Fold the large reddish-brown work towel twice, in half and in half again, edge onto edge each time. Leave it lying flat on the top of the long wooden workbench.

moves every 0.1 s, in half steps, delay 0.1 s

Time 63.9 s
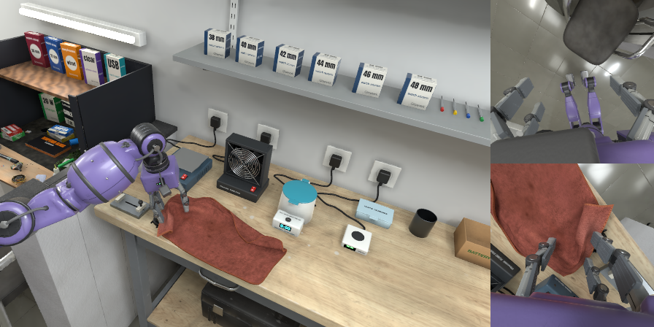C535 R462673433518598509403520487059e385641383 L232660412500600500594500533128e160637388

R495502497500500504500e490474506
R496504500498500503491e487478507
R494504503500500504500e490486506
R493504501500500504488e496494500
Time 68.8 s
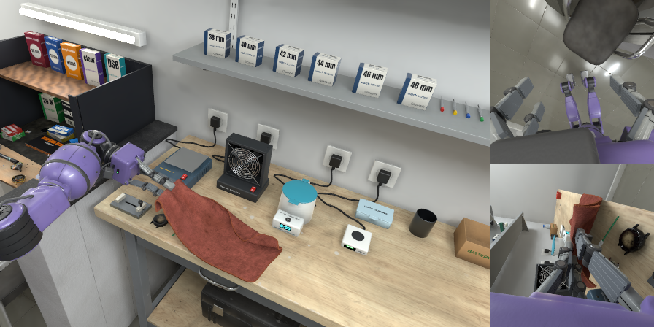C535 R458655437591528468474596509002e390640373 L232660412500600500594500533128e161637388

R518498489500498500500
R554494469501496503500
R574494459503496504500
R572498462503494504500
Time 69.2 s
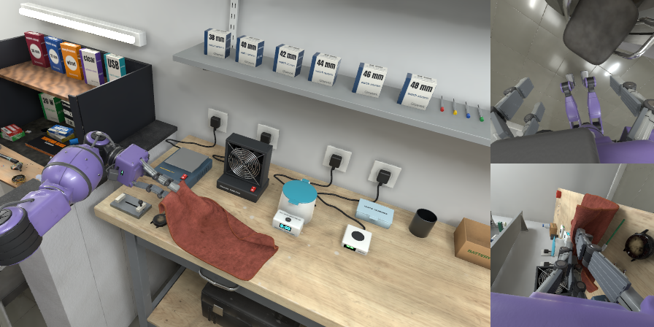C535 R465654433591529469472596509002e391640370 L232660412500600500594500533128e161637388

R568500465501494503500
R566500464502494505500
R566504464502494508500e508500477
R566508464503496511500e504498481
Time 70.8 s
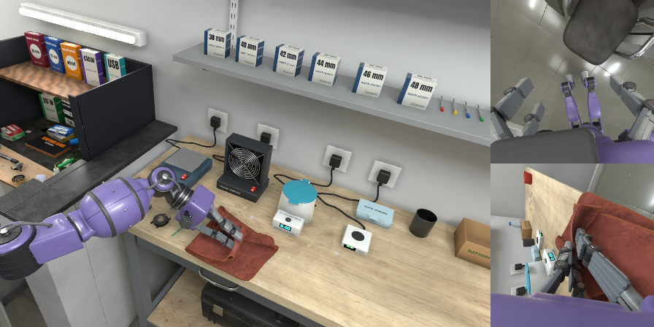C535 R509673410583553480449585513002e393649369 L232660412500600500594499533128e160637388

R507494499500500500540
R505490498500500500540
R508490498500500500528
R511490497500498500507
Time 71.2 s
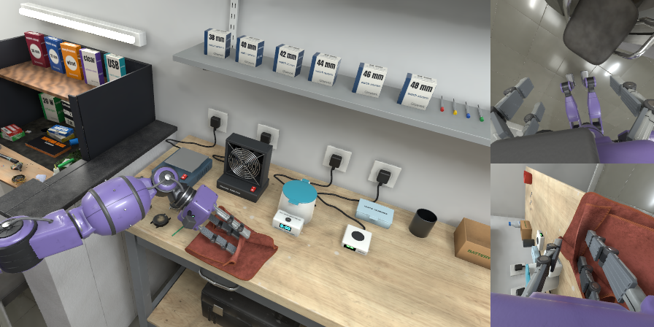C535 R511671409582553480449585512041e391649374 L232660412500600500594500533128e161637388

R520494493501494498500
R528498486499490497500
R533500482497486496495
R532500484498486495492e502504497
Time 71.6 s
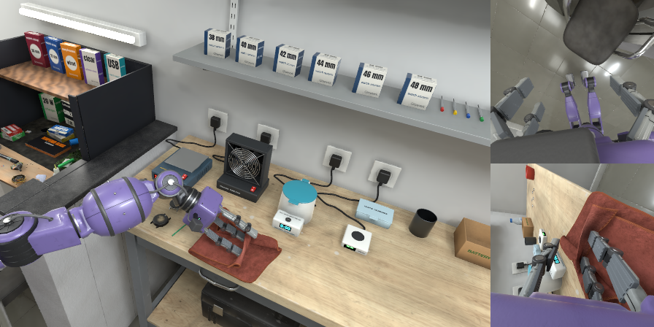C535 R516670407584552486449586508045e391649375 L232660412500600500594499533128e161637388

R533504482499486493500e510508487
R533504486500486491497e515512465
R534502480499486490500
R533502482500486488500
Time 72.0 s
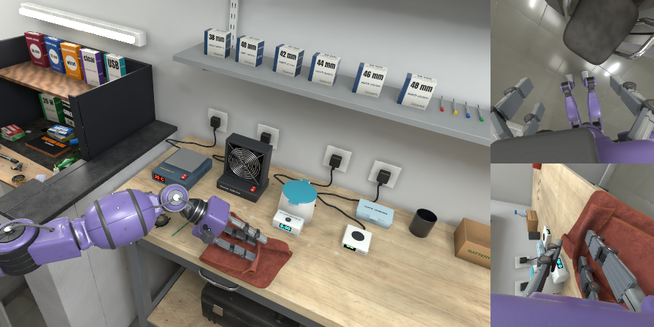C535 R524671403588546495454589503039e393651370 L232660412500600500594499533128e160637388

R530502483501486487500
R524494486500486488504
R511476492499490493500
R498458503499492497509
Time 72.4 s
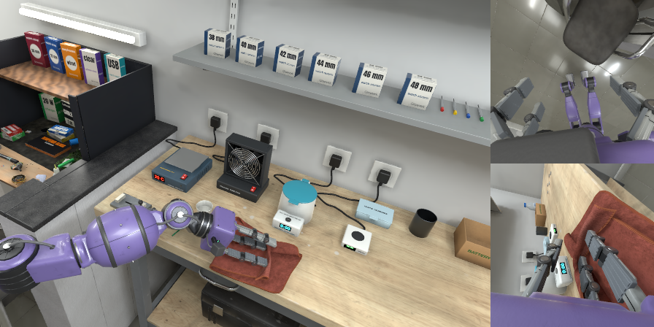C535 R529669400592539503461592499039e396652362 L232660412500600500594500533128e160637388

R489452508500490500500
R483454506501484503508
R468458505500478504500
R449460506498472503505
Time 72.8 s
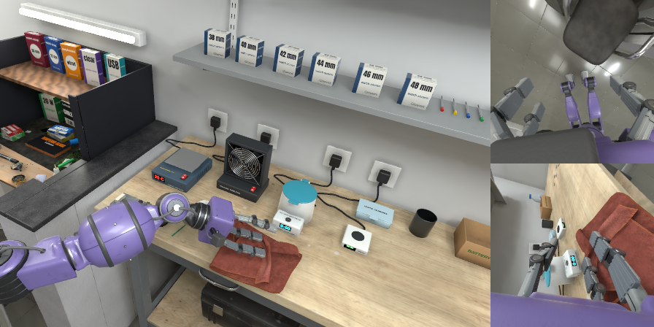C535 R525660401591541512460591495054e397648354 L232660412500600500594500533128e161637388

R432460508498470503500
R425466506500472504500
R450480504500482504500
hold
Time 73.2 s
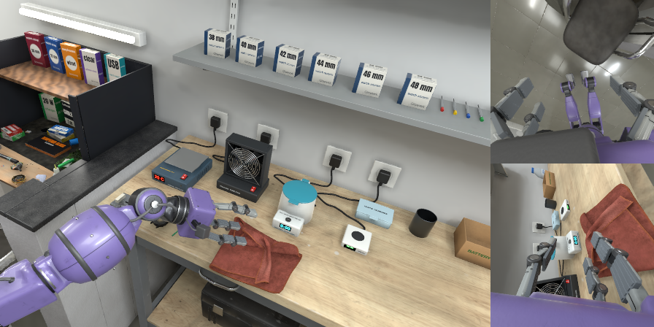C535 R511651402585543529459590486060e397643331 L232660412500600500594500533128e161637388

hold
hold
hold
hold
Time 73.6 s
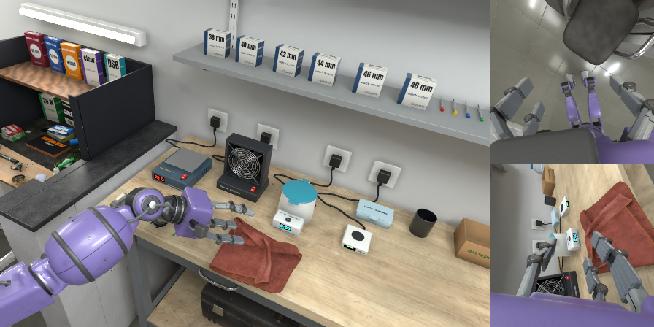C535 R510651403585544530459590485060e397643329 L232660412500600500594500533128e160637388

hold
hold
R497492526501512494492
R494484552502524488484
R491482566502528485500
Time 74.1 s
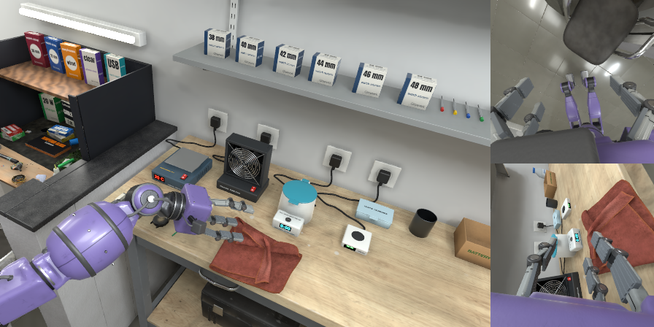C535 R510650408589540523462592489060e397642335 L232660412500600501594499533128e160637388

R491482561503528483476
R492482560503528483500e494504593
R492482555503526486500e488508594
R493488537502514492500e492506560
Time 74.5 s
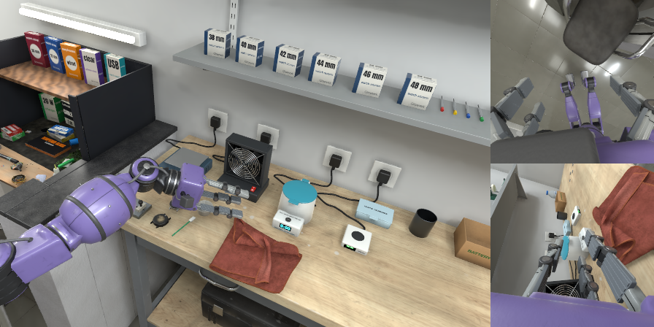C535 R508646420595530506470595497036e397641349 L232660412500600501594500533128e160637388

hold
hold
R501500498500500500500
hold
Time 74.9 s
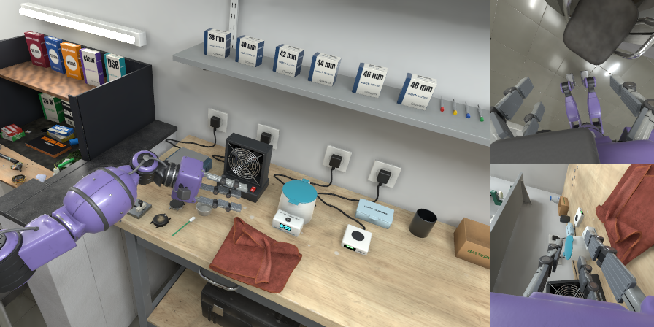C535 R508645422596528503472596499036e396642357 L232660412500600500594500533128e160637388

R500504496500498500508
R512516463499490506500
R521532429499482511515
R523540421498476512500
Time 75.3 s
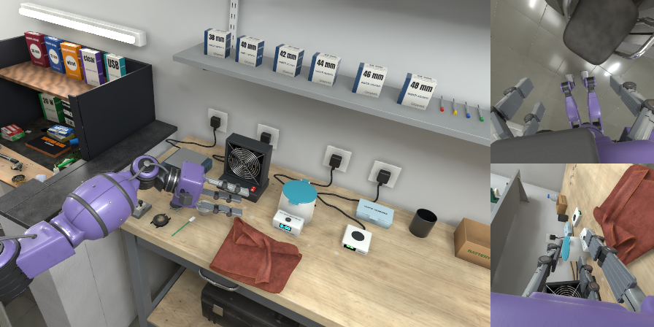C535 R510649415594532509469595496051e397644346 L232660412500600500594500533128e161637388

R520542431498474515508
R516542447498474515500
R513542457497476514500
R510546466497482510500
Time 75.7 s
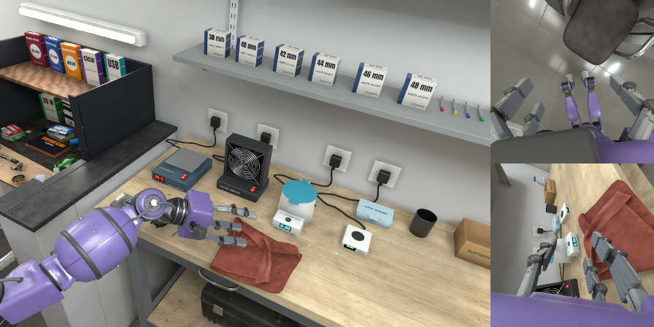C535 R513658402587542526460591488059e398648331 L232660412500600500594499533128e160637388

R507546474499488506500
R504544484500494504500
R503540490500496504500
R501532498
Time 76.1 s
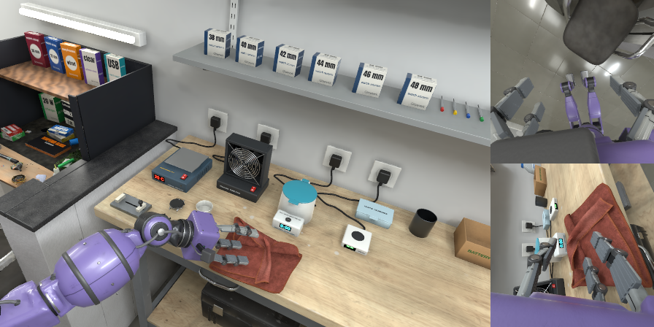C535 R515667398584545531458589485059e398652327 L232660412500600500594499533128e161637388

R498524499
R486512504
R475504504500502500500
R466500508500504500500
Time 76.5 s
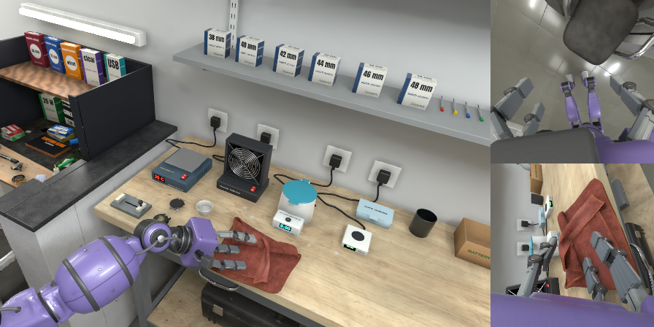C535 R512671399584545531458589485058e398655324 L232660412500600500594500533128e161637388

R462500511500504500500
R456502512499504502500
R452502512499504502500
R448502512
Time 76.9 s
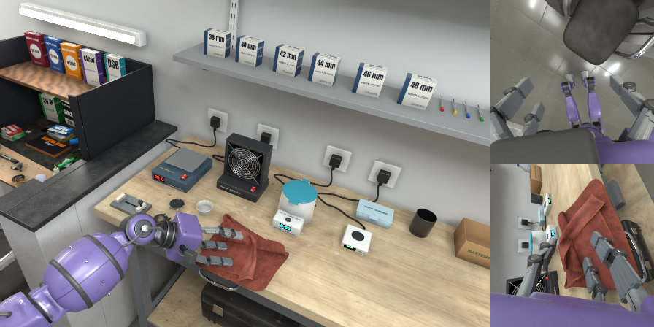C535 R502671401585545528457589486059e397654319 L232660412500600500594500533128e161637388

R448498512500502500500
R466486508
R487474502500496500500
R497472501501484498500
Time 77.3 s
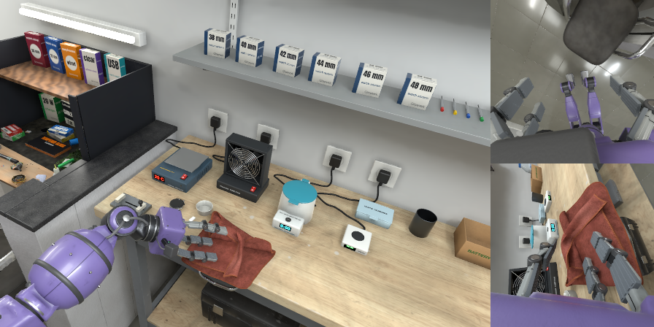C535 R494668403585545528458589486059e396653316 L232660412500600500594500533128e161637388

R497474501504474497500
R496478503505470496500
R494478506504468493500
R493482505504468493500
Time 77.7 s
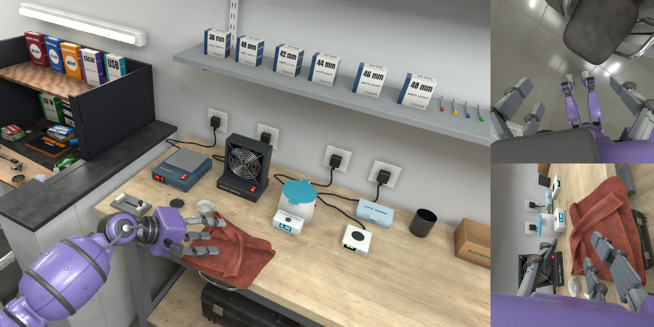C535 R493663404578541547465591479059e394653309 L232660412500600500594500533128e160637388

R493484505504466493497
R493486505504466493500
R490488506506470494500
R495494502505482496500
